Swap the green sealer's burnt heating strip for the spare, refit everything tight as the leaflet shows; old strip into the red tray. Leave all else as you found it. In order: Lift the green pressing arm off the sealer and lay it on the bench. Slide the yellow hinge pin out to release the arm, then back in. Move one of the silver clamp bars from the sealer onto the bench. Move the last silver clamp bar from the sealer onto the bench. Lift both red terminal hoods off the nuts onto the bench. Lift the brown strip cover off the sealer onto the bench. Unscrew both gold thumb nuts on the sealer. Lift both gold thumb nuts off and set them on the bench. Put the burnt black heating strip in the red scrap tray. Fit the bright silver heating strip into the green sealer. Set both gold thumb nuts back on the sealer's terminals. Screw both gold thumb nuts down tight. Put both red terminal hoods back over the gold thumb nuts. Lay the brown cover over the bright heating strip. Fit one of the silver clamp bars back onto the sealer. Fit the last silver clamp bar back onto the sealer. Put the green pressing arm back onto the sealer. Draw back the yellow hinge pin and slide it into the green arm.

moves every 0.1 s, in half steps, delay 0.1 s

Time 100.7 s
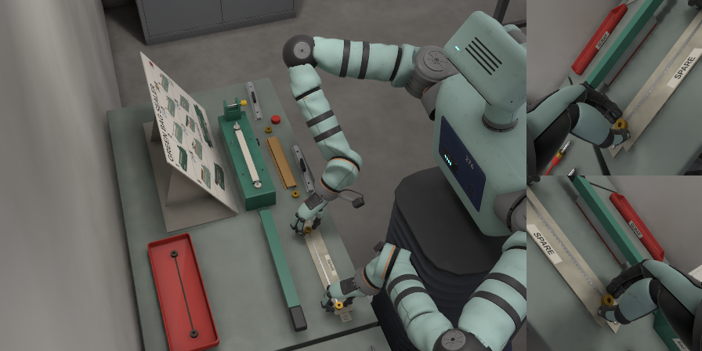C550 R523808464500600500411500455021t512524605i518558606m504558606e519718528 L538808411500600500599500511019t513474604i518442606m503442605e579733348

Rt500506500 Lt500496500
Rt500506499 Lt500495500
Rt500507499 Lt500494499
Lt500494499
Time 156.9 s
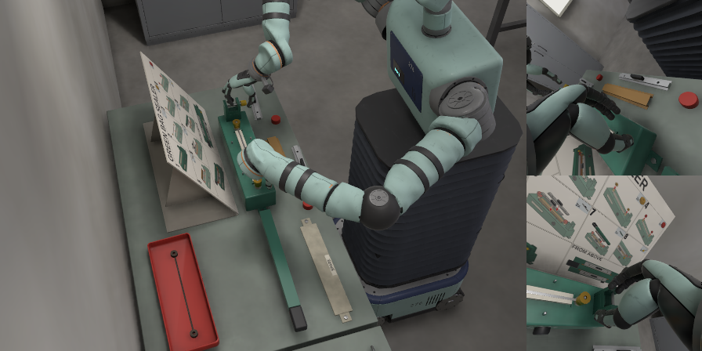C550 R479774548499600500403499523037t513515604i518564605m503567605e513684601 L500787489500600499493499400035t513484604i518437605m504436605e558741429

R545514540500470500500m500498500 L537514497502418500500
R547520540500470498500 L537514497500418500500
R547524540500470498500 L537512497500416500500
R547526540500470500500e503538571 L537512497500416500500
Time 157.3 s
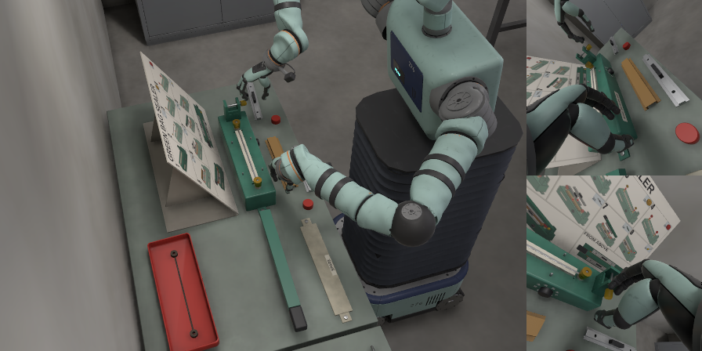C550 R489777556499600500400499500036t513515604i518564605m504564605e514686614 L508791488500600499554499416036t513485604i518436605m504436605e572737418

R544532538500474500500e499556566 L537514497502418500500
R538542535500478498500 L535512496500416500500
R531550526500482498500 L535512496500414500500
R524554519500486500500 L533512494500416502500
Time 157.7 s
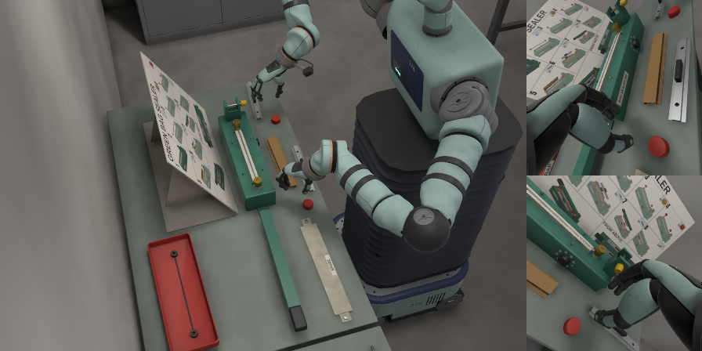C550 R499786565500600500402500478036t513515604i518564605m504564605e514698630 L517795487501600500596499472036t513485604i517436605m504436605e576742417

R515554512500490500500e487554508 L529510494500426502500
R509552507e485556508 L525512495500438500500
R504540502500498500500 L516520498498460498500
R502528500 L508526501498480500500
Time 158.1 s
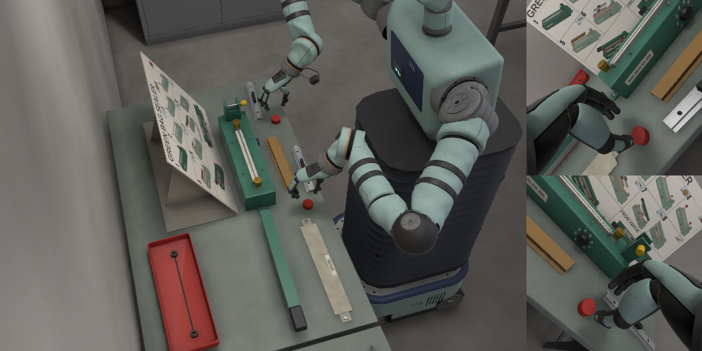C550 R502797567500600500404500472036t513515604i518564605m504564605e512707631 L522797486500600501598500520036t513485604i517436605m504436605e573747420

R502514500 L506518501
hold
hold
hold
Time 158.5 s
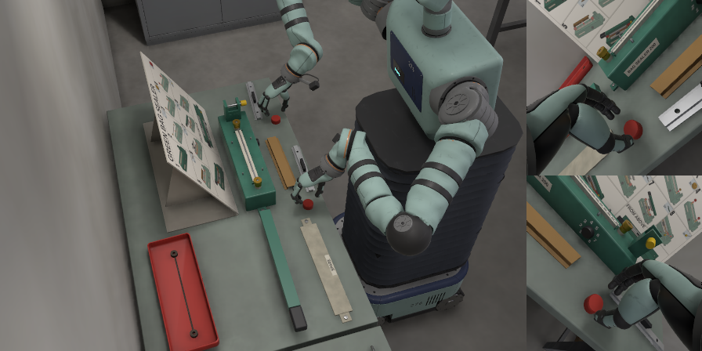C550 R502802568500600500404500472036t513515604i518564605m504564605e511711631 L523801486500600500596500528036t513485604i517436605m504436605e572751422

hold
hold
R502496498 L500496498
R500496498
hold
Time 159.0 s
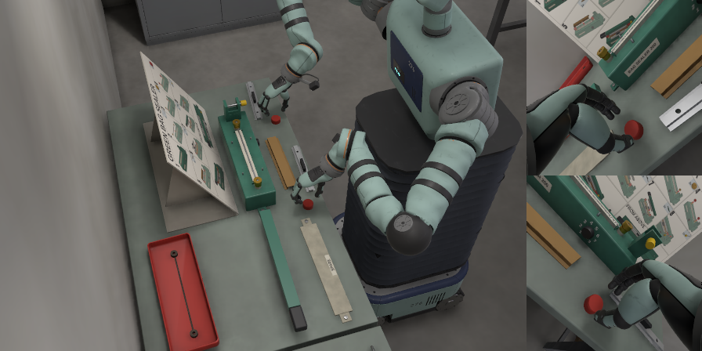C550 R502801567500600500404500472036t513515604i518564605m504564605e511711630 L523801485500600500596500528036t513485604i517436605m504436605e572751422

hold
hold
R506514497 L502514502
R509530493 L503530504
R505532495 L503534504500500498500
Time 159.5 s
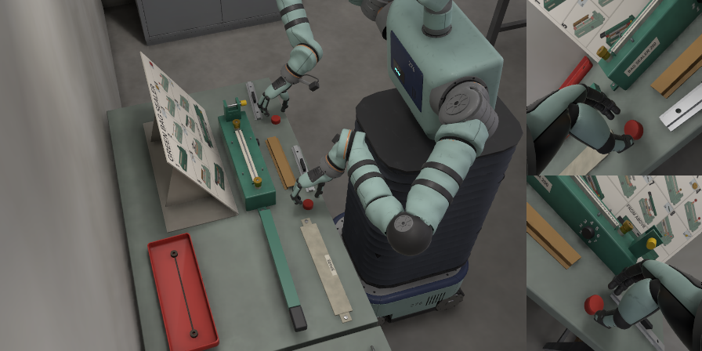C550 R502804567500600500404500472036t513515604i518564605m504564605e509714629 L523804486500600500596500528036t513485604i517436605m504436605e572753422

R502526500 L502528502
R504516501 L502516500
hold
hold
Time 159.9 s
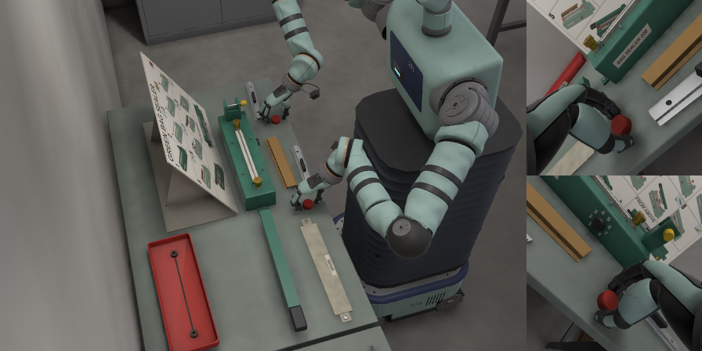C550 R503809566500600500404500472036t513515604i518564605m504564605e508718628 L523809486501600500596499528036t513485604i517437605m504436605e573756423

hold
Rt500502500i500497500m500498500 Lt500497500i500503500m500502500
Rt500505500i500495500m500496500 Lt500495500i500505500m500504500
Ri500495500m500496500e503508510 Lm500504500
Rt499504500i500495500m500496500 Lt500496500i500505500m500504500
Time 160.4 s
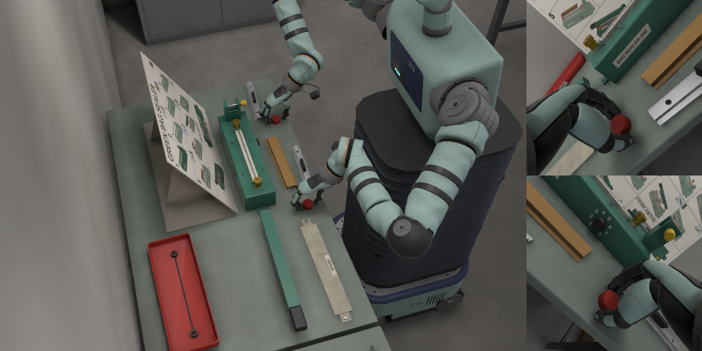C550 R503809566500600500404500472033t513517604i518561605m504562605e508718628 L523809486501600500596499528032t513483604i517438605m504438605e573756423

Rt499504500i500495500m500496500 Lt500496500i500505500m500504500
Rt500504500i500495500m500496500 Li500505500m500504500
R500498500t500499500i500499500m500496500 Lt500502500i500501500m500504500
Rt500501499i500498499m500501500 Lt500502500m500504500
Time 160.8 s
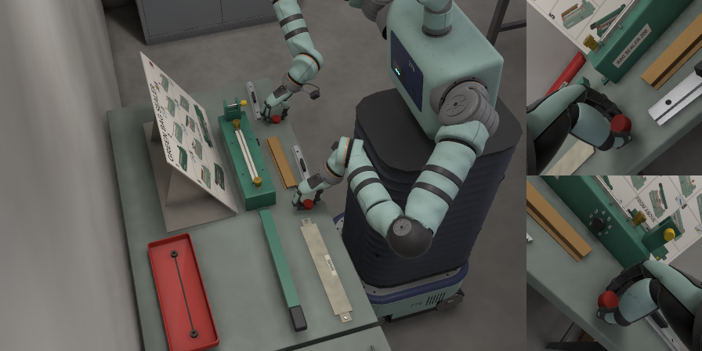C550 R503809566500600500404500472024t512520605i518557606m504558605e508719629 L523809486501600500596499528024t513479604i518442606m504442605e573756423

Rt500506499i499496499m500500499 Lt500498499i500503499m500499500
Rt501510498i499495499 Lt501492499i500506499m500499500
Rm500498500 Li500505499
R502492500t501507499i500495499m500498500 L502494500m500501499
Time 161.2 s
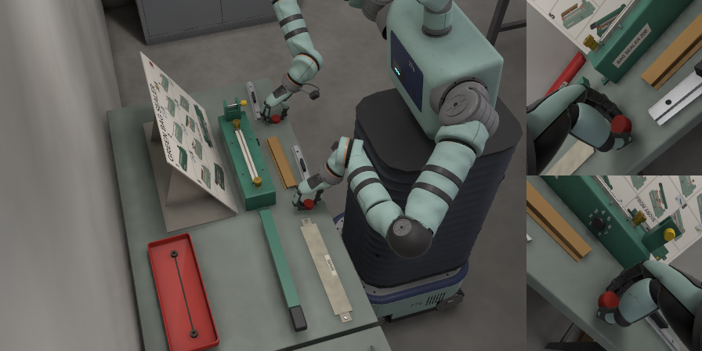C550 R502809566500600500404500472023t513521604i518556605m503558605e508719629 L523809486501600500596499528024t513480604i518444605m504443605e573756423

R502474500 L500478500
R502450500 L496458501m500501500
R502424500 L481446504
R497408496 L465440506
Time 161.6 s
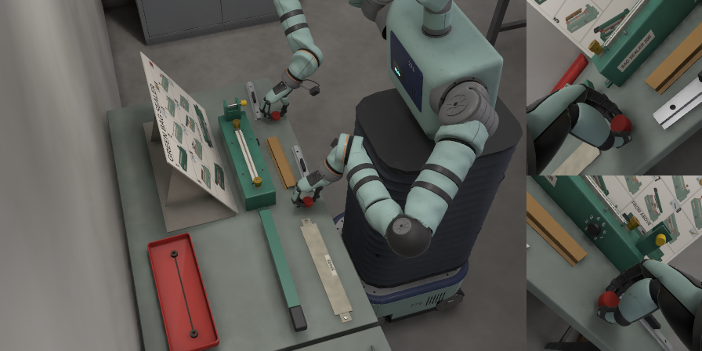C550 R502802566500600500404500472023t513521604i518556606m503557605e511712632 L522803486501600500596499528023t513479605i518444606m504443605e570752423

R480408483 L451440508
R462416469 L440444510
R446434453e500450472 L434446512
R433450443e488466454 L432450509
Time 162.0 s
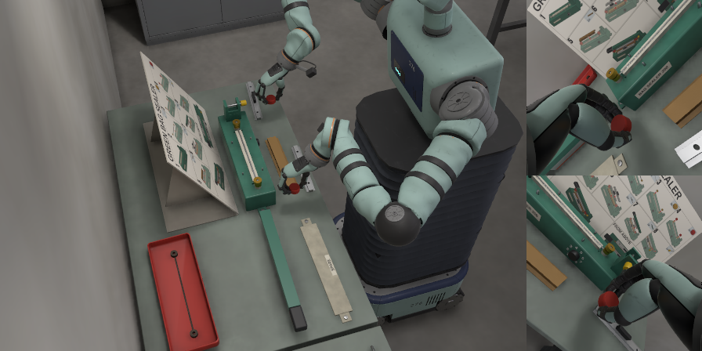C550 R498785563500600500404500472023t513521604i518556605m503557605e515702633 L512792488501600500596499528023t513479605i518444606m504443605e564746425

R427462440e483478447 L434456510
R429472440 L438462510500500502500
R438502448 L446476509t500493499i500505499
R453534460 L457492507m500502499
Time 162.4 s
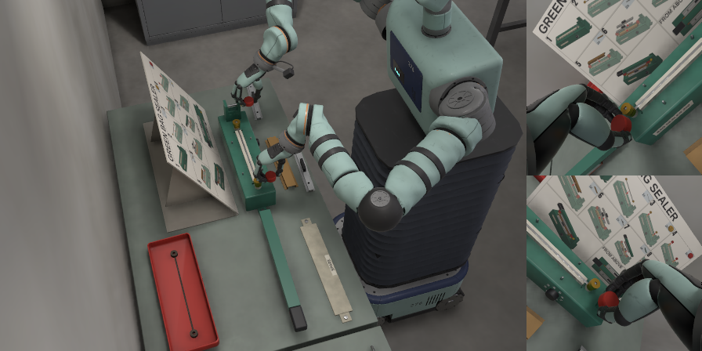C550 R480776548500600501404500472023t513521604i518556606m503557605e510697619 L495783490501600500596499528023t513479605i518444606m504443605e555741432

R473546478 L473510505t500492498i500507498
R491542493 L490522501t501492498
R502524500 L502516500
Li499506499
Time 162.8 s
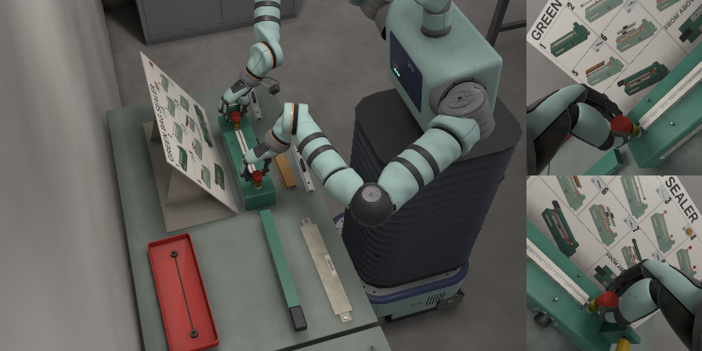C550 R474785544500600501404500472023t513521604i518556606m503557605e507702614 L490785491501600500596499528022t512479604i518444605m504444605e553743434

L504498501
hold
L502500500
R500504500 L502506500
